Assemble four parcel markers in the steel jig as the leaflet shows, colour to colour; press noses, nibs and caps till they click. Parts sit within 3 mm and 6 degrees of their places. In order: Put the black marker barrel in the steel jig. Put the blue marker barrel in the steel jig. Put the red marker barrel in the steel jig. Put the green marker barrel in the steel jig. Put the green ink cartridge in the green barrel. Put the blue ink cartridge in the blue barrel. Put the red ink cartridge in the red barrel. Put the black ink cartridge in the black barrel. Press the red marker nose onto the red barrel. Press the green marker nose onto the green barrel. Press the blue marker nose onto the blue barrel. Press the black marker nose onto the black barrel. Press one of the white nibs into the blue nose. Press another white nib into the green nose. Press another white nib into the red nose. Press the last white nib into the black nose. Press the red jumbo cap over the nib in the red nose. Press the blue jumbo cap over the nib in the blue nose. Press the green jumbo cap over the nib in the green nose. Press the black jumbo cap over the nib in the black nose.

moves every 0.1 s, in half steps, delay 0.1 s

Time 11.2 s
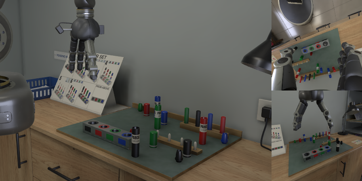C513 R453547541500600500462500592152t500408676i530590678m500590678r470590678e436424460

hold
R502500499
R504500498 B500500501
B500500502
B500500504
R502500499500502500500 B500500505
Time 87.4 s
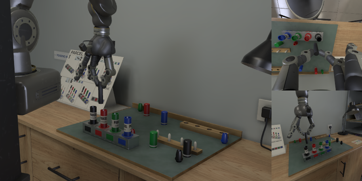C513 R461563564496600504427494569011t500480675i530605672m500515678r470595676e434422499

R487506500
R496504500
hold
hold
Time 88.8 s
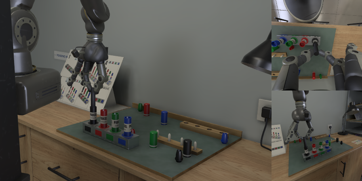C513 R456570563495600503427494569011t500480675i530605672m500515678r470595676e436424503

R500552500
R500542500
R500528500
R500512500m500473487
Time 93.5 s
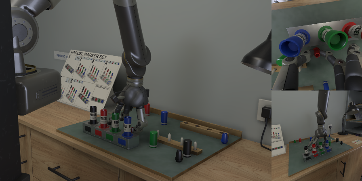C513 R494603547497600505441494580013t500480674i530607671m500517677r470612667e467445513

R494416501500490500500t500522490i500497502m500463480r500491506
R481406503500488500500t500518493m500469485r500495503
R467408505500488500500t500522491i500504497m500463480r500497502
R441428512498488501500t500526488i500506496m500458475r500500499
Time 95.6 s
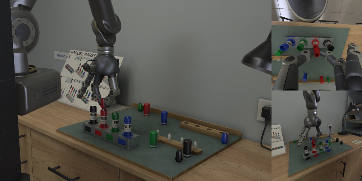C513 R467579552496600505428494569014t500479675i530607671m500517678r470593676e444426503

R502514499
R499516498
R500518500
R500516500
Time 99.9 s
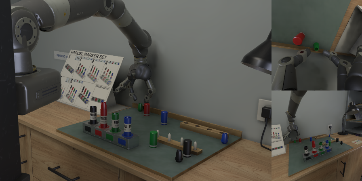C513 R504598638503599513417495556040t500467675i530625657m500531678r470624657e461489548

R500500500
hold
hold
hold
R499520498t500503500m500496500
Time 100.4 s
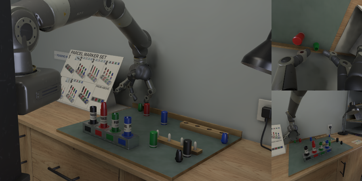C513 R504598638503599514417495556040t500467675i530625657m500531678r470624657e461489548

R499540498t500504500
R500544500m500496500
R501532502t500504500m500496500
R500516500t500504500m500496500
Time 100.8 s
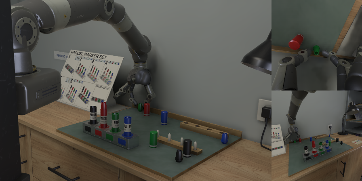C513 R504606638503599514417495556033t500471675i530625657m500527678r470624657e462495549

Rm500496500
Rt500504500m500496500
Rt500504500m500496500
Rm500496500
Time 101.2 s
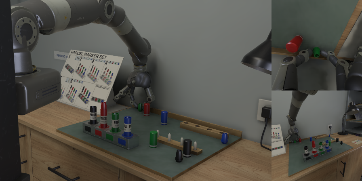C513 R504607638503599514417495556025t500474675i530625657m500523678r470624657e462495549

Rt500504500m500496500
Rm500496500
Rt500499500m500499500
R500498500t500513495i500496503m500478490r500497503
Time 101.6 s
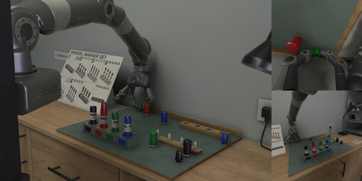C513 R504607638503599514417495556019t500478675i530625657m500519678r470624657e462495549

R500484500t500528486i500493506m500458475r500493506
R501466497t500538478i500493506m500447461
R509446487i500492506m500449464r500492506
R520432472t500537479i500492506m500448463r500492506
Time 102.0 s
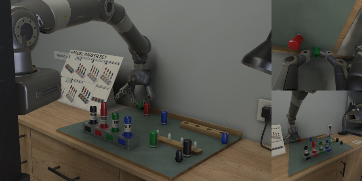C513 R504603637503599514417495556013t500479674i530619661m500516676r470619662e462492548

R532434448t500536480i500492506r500492506
R537448427i500492505r500492505
R523460412i500492505r500492505e512414452
R499468404i500492505r500493504e499408449
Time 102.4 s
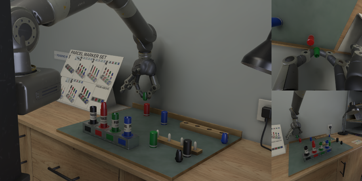C513 R510590627504599514417495556013t500480674i530610668m500516676r470610668e465476540

R478474403498496501500i500492505r500492505e493410445
R466480405498492501500i500492504r500493504e490420445
R460484406498488501500e487428444
R457484405498486501500i500495502e489434443
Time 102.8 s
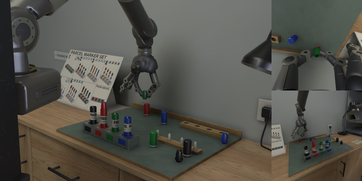C513 R507584605503599515416495553013t500480674i530601674m500516676r470601674e464455528

R457484405498486501500i500496502r500498500e489438443
R460484406499484503500e488444441
R460484406499484503500r500498501e486450442
R460484406498486501500r500497501e484452441
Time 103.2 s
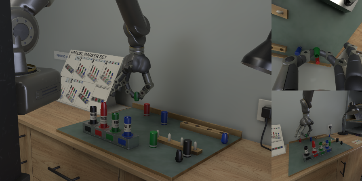C513 R497580584501599515410495543013t500480674i530595676m500516676r470597675e461441515

R458484407498484501500
R460484406498484501500
R460486408498486501500
R459486409498486501500
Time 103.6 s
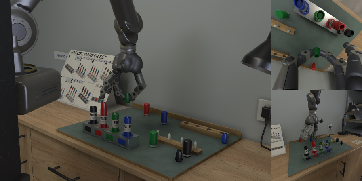C513 R488576563500599515406495532013t500480674i530594677m500516676r470594676e456430500

R461494414498488501500
R469506424499490503500
R481516454499494503500
R492518479
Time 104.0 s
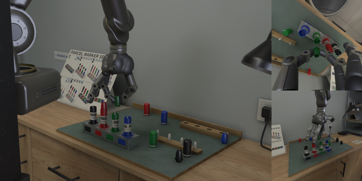C513 R479576543498599515403494523013t500480674i530594677m500516676r470594676e452424488

R497514495
R499506498
hold
hold
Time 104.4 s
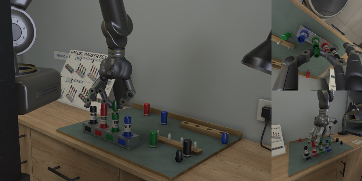C513 R478578541498599515403494523013t500480674i530594677m500516676r470594676e453425489

hold
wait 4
R500508500
R500514500498500501500
R500516500
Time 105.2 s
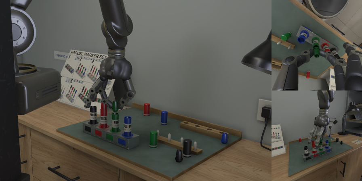C513 R478579541498599514403494523013t500480674i530594677m500516676r470594676e454425489

R501514502
R500514500
R500516500
R500516500
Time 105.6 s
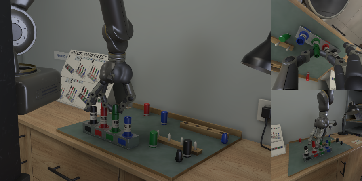C513 R478582541497599514403494523013t500480674i530594677m500516676r470594676e456427491

R499520498
R499524498
R499524498
hold
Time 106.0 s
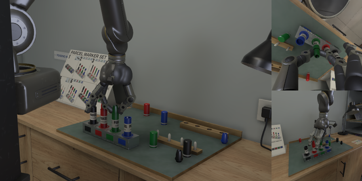C513 R479583542498599514403494523013t500481673i530594677m500517676r470594676e457427492

hold
R497514499t500527487m500458476
R497504499t500509496m500484494
R499502498t500499500m500500501
